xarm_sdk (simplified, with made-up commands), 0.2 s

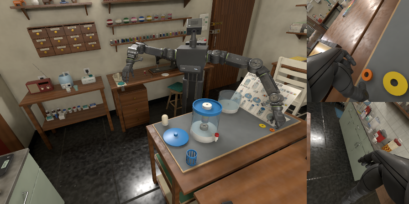R 611 -354 1133, 1 0 -100, 100 0 1, 81, tips 13 -10 103, 18 89 104, 3 90 105, -11 90 102, -24 88 86. L 437 674 806, 0 0 -100, -96 -30 0, 28, tips 13 -11 91, 13 -68 91, 5 -37 62, -9 -34 55, -18 -33 50. Base. Camera 1527 265 1570, -77 -37 -52, -39 92 -7
right.set_servo_cartesian([610.9, -353.9, 1133.2, 179.5, 0.1, 90.1])
right.set_gripper_position(850)
right.move_thumb(12.5, -10.4, 103.3)
right.move_index(17.7, 89.0, 104.3)
right.move_middle(3.3, 89.6, 105.3)
right.move_ring(-10.5, 89.9, 102.2)
right.move_little(-23.7, 87.8, 85.8)
left.set_servo_cartesian([436.7, 673.7, 805.6, -179.9, 0.0, -72.8])
left.set_gripper_position(298)
left.move_thumb(13.0, -11.3, 90.5)
left.move_index(12.9, -67.6, 91.5)
left.move_middle(5.3, -36.7, 62.3)
left.move_ring(-8.7, -33.8, 55.3)
left.move_little(-18.2, -33.0, 49.6)
base.move(0.0, 0.0, 0.0)

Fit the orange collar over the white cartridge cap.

right.set_servo_cartesian([610.9, -354.0, 1133.2, 179.4, 0.0, 90.1])
left.set_servo_cartesian([436.8, 672.9, 806.4, -179.9, 0.1, -72.8])
left.set_gripper_position(301)
left.move_thumb(13.1, -10.5, 90.4)
left.move_index(12.9, -67.5, 91.5)
left.move_middle(5.1, -36.3, 62.0)
left.move_ring(-8.8, -33.9, 54.9)
left.move_little(-17.6, -33.3, 48.9)
